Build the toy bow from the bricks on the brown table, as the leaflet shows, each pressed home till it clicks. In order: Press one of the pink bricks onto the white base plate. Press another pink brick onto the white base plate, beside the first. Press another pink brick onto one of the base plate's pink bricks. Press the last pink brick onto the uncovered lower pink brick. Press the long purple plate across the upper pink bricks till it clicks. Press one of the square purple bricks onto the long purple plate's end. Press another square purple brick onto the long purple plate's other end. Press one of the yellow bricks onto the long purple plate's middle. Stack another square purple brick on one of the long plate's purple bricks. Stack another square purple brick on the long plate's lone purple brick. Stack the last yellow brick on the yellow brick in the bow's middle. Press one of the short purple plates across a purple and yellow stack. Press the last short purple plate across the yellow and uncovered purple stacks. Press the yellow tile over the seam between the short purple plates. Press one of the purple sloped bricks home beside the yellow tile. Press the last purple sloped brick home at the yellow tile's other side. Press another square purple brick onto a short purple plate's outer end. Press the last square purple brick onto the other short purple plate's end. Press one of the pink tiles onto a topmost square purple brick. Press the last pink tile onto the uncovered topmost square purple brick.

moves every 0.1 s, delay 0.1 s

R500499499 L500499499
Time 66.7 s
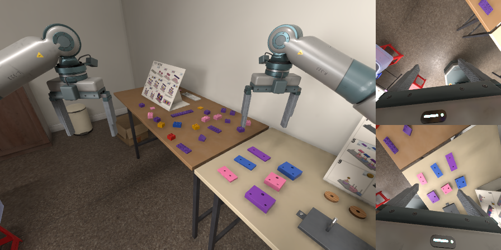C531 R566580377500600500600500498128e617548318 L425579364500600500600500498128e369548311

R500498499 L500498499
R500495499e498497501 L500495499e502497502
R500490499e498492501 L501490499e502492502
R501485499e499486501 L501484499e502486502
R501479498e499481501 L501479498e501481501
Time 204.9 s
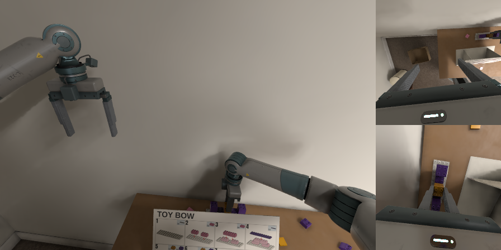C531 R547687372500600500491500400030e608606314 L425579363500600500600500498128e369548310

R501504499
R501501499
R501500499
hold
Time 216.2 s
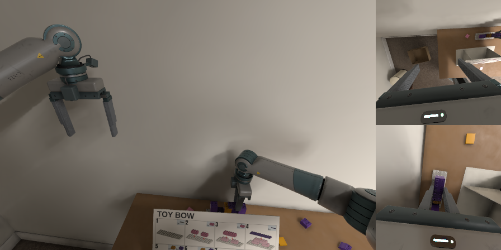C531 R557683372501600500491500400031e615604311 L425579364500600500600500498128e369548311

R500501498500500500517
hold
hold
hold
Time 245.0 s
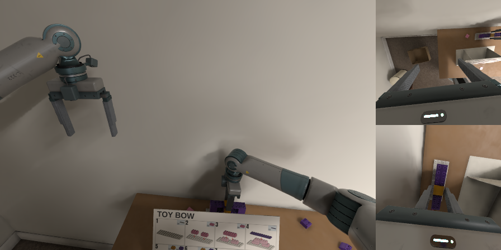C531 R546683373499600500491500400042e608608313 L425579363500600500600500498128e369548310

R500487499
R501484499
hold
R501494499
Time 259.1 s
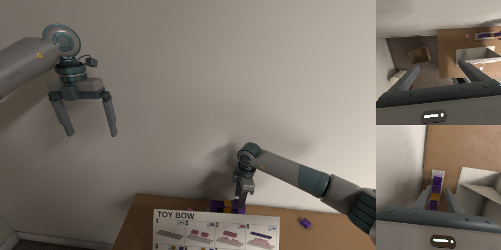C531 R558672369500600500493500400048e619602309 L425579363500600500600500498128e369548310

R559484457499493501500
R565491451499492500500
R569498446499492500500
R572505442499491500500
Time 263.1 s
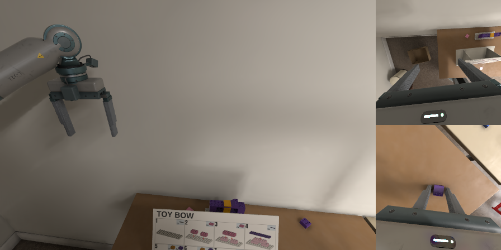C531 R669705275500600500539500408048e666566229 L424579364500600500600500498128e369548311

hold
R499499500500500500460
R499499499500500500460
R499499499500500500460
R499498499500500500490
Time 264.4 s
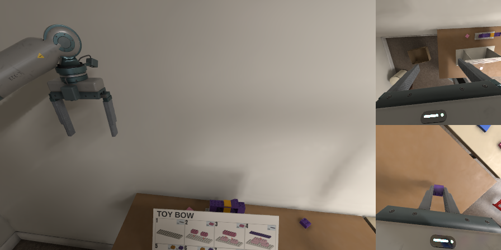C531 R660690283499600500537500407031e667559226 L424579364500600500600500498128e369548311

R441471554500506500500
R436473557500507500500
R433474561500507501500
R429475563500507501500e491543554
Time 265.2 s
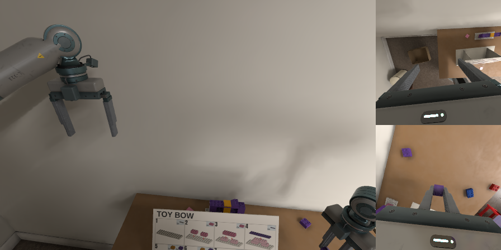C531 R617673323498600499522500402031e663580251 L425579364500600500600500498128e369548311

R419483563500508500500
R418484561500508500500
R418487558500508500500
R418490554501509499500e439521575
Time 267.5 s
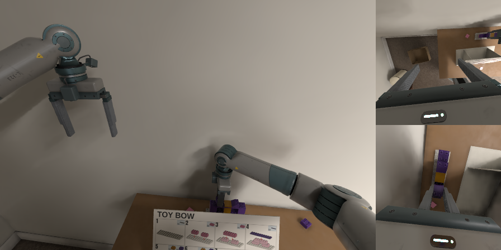C531 R536679374500600500491499400031e600608317 L425579363500600500600500498128e369548310

hold
R501499499
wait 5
R502500499500501500500
R503502499
R505502499
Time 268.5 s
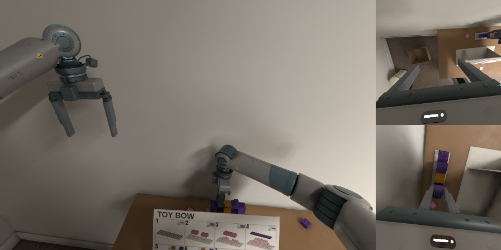C531 R537679374500600499491499400031e601608317 L425579363500600500600500498128e369548310

R505501499
hold
hold
hold
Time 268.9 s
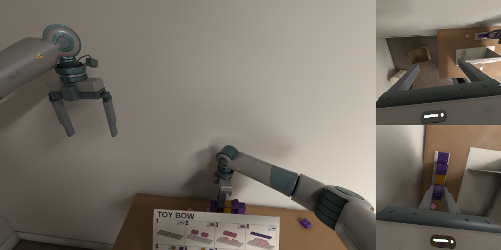C531 R538680374500600499491499400031e601608316 L425579363500600500600500498128e369548310

R501501499
R501506499
R501511499
R501510499
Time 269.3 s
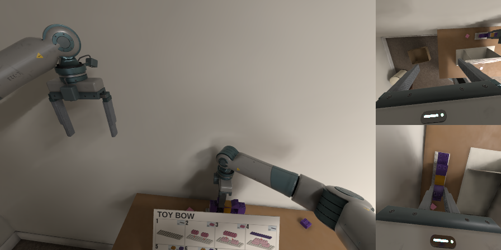C531 R538680374500600499491499400031e601608316 L425579363500600500600500498128e369548310

hold
R501504498
R501501498500500500500
R501500498
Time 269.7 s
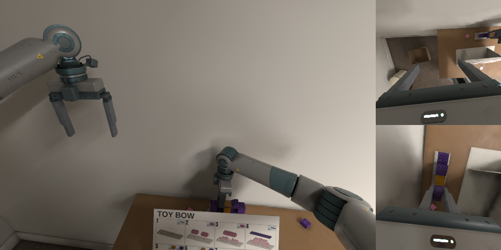C531 R538681374500600500491500400031e601609317 L425580364500600500600500498128e369549311

hold
hold
hold
R501500499500500500518
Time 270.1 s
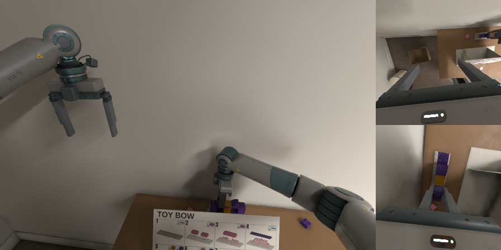C531 R538681374500600500491500400031e601608316 L425579363500600500600500498128e369548310

hold
hold
hold
R500493499
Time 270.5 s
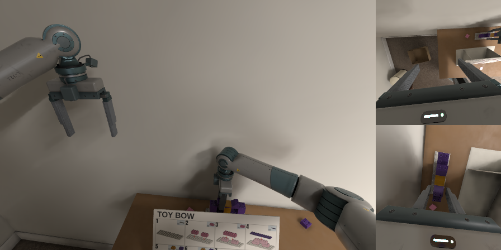C531 R538681374500600500491500400049e601609316 L425579363500600500600500498128e369548310

R500482499
R509473498501499500500
R526471497501497500500
R546477495500494500500
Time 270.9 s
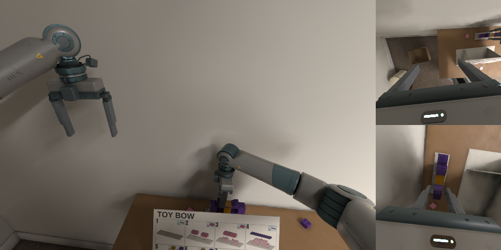C531 R540676374500600500491500400049e602607316 L425579363500600500600500498128e369548310

R564486492500492500500
R577496489500489499500
R587506487500487499500
R593514487500486499500
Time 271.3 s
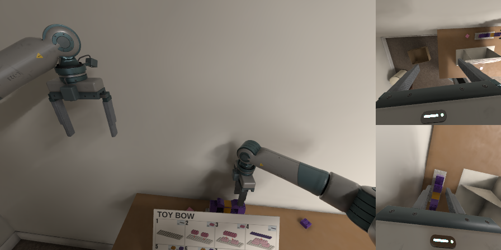C531 R560672371501600501501501400049e617602310 L425579363500600500600500498128e369548310

R597521486499485499500
R598526487500485500500
R598530487500485500500
R596532488500485499500
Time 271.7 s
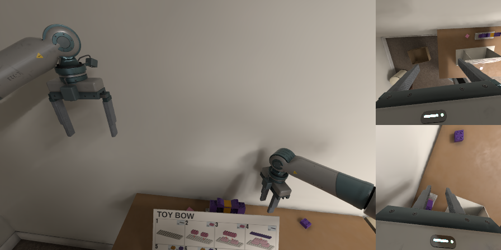C531 R592679367501600500518500402049e634599297 L425579363500600500600500498128e369548310

R592533489500485499500
R585532490500486499500
R576530492501488499500
R563524493501490499500
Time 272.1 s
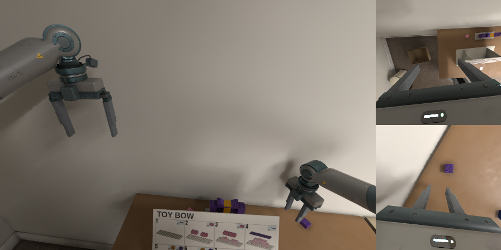C531 R621690364501600500534500406049e643598286 L425579364500600500600500498128e369548310

R548518495501492499500
R531511496
R516505498
hold
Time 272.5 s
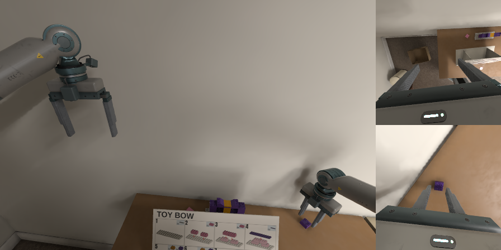C531 R637697362501600501542500409049e645599282 L425579364500600500600500498128e369548310

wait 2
R499499499
hold
R498499499
R497499499
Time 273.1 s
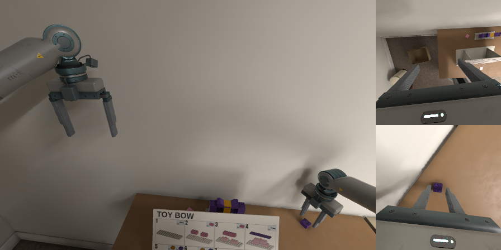C531 R638697362502600501542500409049e645599282 L425579364500600500600500498128e369548310

hold
hold
hold
R499508500500499500500
R499517501
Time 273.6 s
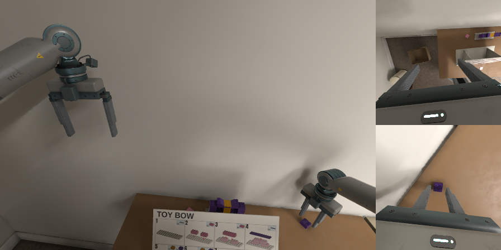C531 R637697362502600501542500409049e645600282 L425579364500600500600500498128e369548310

R499522500
R500518500
R500511500
hold
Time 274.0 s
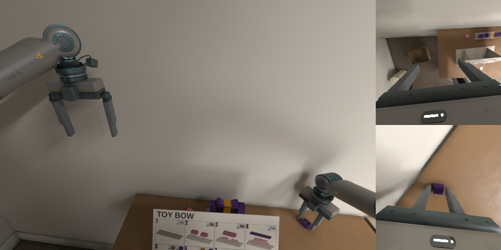C531 R637703363501600501543500410049e642603283 L425579364500600500600500498128e369548310

hold
hold
hold
R500498499500500500460
R500498499500500500460
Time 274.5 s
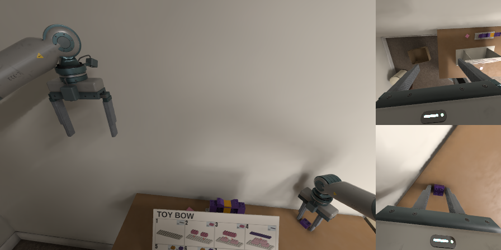C531 R637705363501600501543500410049e642603284 L425579364500600500600500498128e369548310

R500498499500500500464
hold
R499492499
R499479499
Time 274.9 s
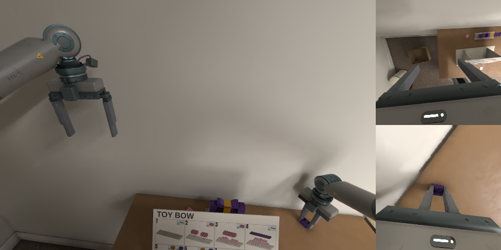C531 R637705363501600501543500410030e642603284 L425579364500600500600500498128e369548310

R491468499500502500500
R478463500500504500500
R461463501500508500500
R445465502500511500500
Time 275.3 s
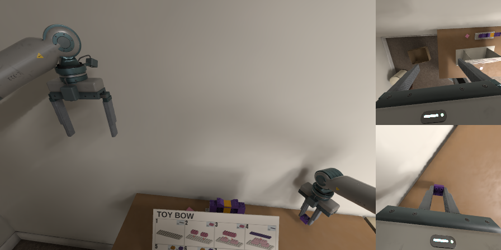C531 R633695363502600501540500409030e644600283 L425579363500600500600500498128e369548310

R432467504500513500500
R423470506499515500500
R418472507499517500500
R415473509500518500500
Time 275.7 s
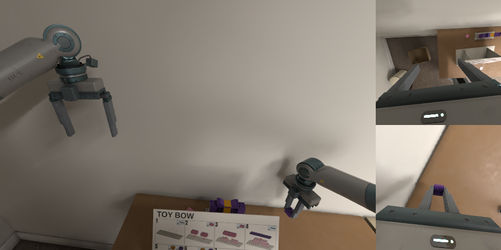C531 R611685365502600501526500403030e643598286 L425579364500600500600500498128e369548311

R415475509500518500500
R416477509500517501500
R422480508500516501500
R429483508500515501500
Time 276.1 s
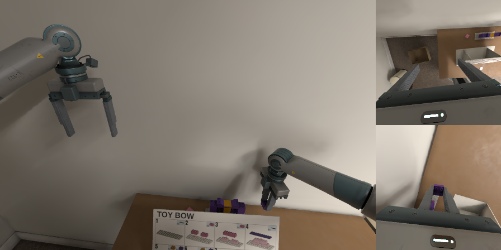C531 R584677368502600500506500400030e633600297 L425579363500600500600500498128e369548310

R441486507500512500500
R455490505500509500500
R471494503500506500500
R485499501
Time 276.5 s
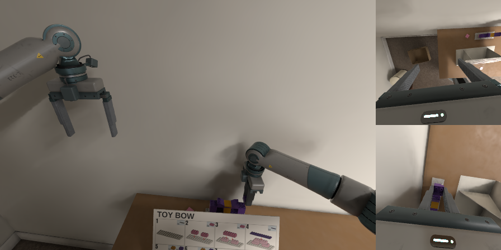C531 R565673371502600500492500400030e622602307 L425580363500600500600500498128e369548310

R494502500
hold
hold
hold
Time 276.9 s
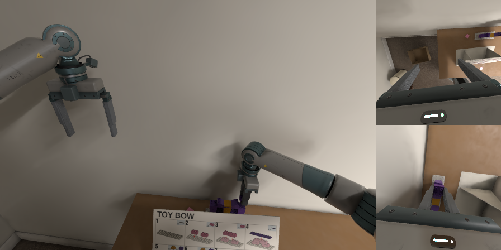C531 R562673371502600500490500400030e619602309 L425579363500600500600500498128e369548310

hold
hold
hold
R502499499
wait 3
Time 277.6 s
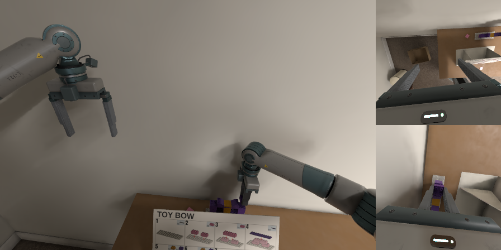C531 R563673371502600500491500400030e619602308 L425579363500600500600500498128e369548310

hold
R500507499
R500514499
R500517499
R499513499
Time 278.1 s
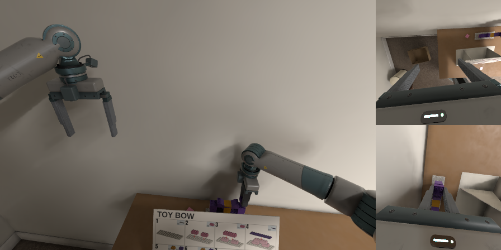C531 R563676372502600500490500400030e619603308 L425579363500600500600500498128e369548310

hold
R499503499
R500500499
hold
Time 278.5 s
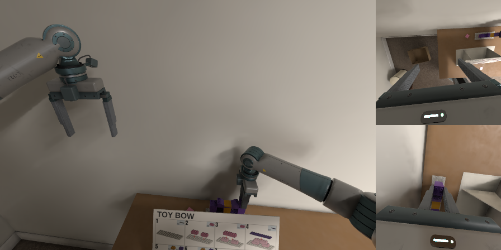C531 R562679371502600500490500400030e618605308 L425579363500600500600500498128e369548310

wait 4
R499499499
R498500499
hold
hold
hold
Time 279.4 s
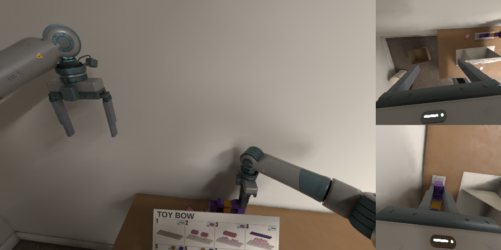C531 R562679371502600500491500400030e618605308 L425579363500600500600500498128e369548310

R500501499
R500507499
R500512499
R500511499
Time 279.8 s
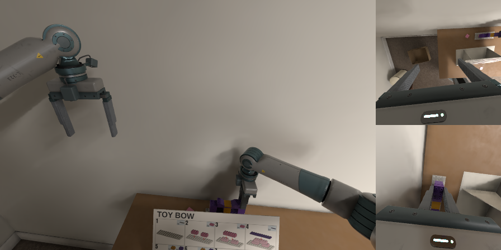C531 R562680372502600500490500400030e617605308 L425579363500600500600500498128e369548310

R500509499
R500504499
R500501499
hold
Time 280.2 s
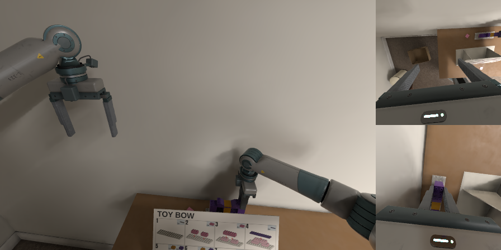C531 R562681372502600500490500400030e617606309 L425580364500600500600500498128e369549311

hold
hold
hold
R501501499500500500518
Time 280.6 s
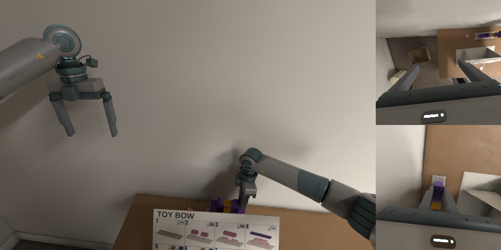C531 R562681372502600500490500400030e617606308 L425579364500600500600500498128e369548311

hold
hold
hold
R500492499
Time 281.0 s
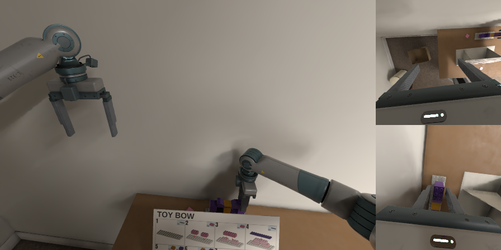C531 R562681372502600500490500400048e617606308 L425579363500600500600500498128e369548310

R500481499
R508472495
R522469486
R538471474500500501500
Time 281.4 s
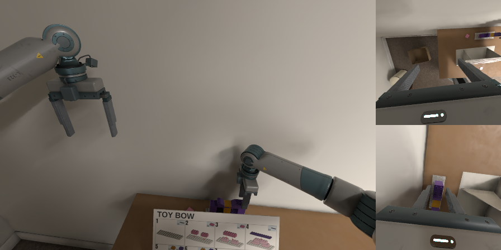C531 R563676371502600500491500400048e618604308 L425579363500600500600500498128e369548310

R552473463
R557478452500501501500
R557483442500503500500
R549490432499505499500
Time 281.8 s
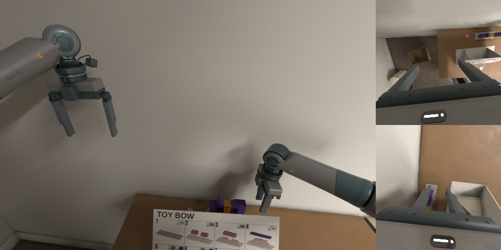C531 R579667359501600501490501401048e633598298 L425579363500600500600500498128e369548310

R538496424499506498500
R524502418499508498500
R510507414498510497500
R496512413498512497500
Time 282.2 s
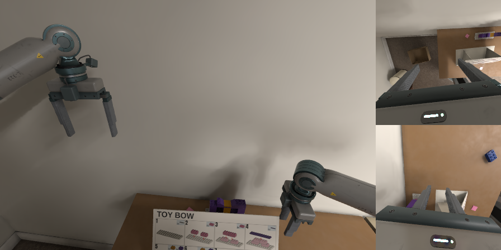C531 R591666335503600501483502402048e649594278 L425579364500600500600500498128e369548310

R483517414498512496500
R469523419498512497500
R456528427498511497500
R444533438498510498500
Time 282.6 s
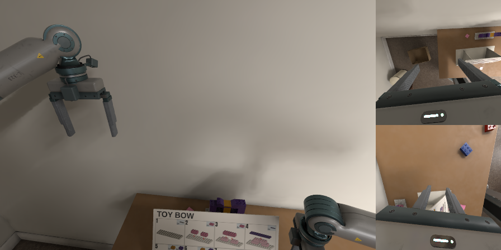C531 R585672308507600499470501405048e654595267 L425579364500600500600500498128e369549311

R433536448499508499500
R424537456499507501500e446569528
R417536461500505502500e436572527
R414532464501503503500e429569524
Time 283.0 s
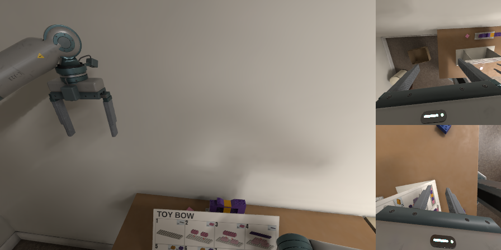C531 R563684291508600497461500408048e643614273 L425579364500600500600500498128e369548311

R413527466502502504500e427556528
R418522468502501505500e429539534
R425518471502500505500e433524538
R438514476502499504500e443516532
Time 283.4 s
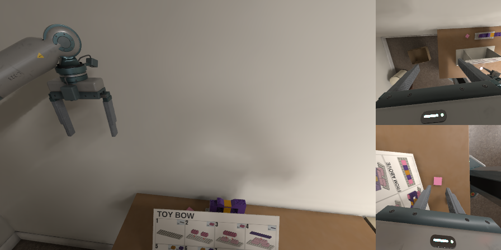C531 R535693280504600499458501409048e619634282 L425579364500600500600500498128e369548311

R454511481501499504500e456513519
R470508487e473510508
R485504492500500502500
hold
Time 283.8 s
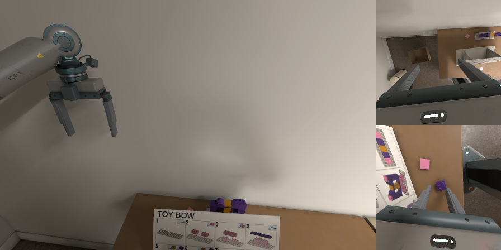C531 R520697274501600500459500409048e603639290 L425579364500600500600500498128e370548311

R499500498
hold
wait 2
R503497498500491500500
R505494496500481500500
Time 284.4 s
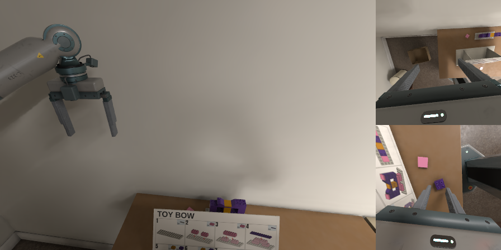C531 R519697274500600500459500409048e602640290 L425579364500600500600500498128e369548311

R506494495500472500500
R507497494500469500500
R506501494500472500500
R506505495500477500500
